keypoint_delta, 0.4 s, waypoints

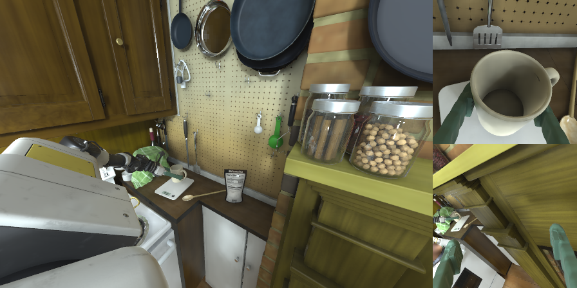R 462 234 -136, -12 31 94, 93 37 0, 124. L -259 546 833, 65 61 46, 60 -4 -80, 76. Camera 643, 0 37 93, 100 0 0

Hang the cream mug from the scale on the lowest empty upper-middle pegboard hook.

R500500499 L540377490522448506529501475
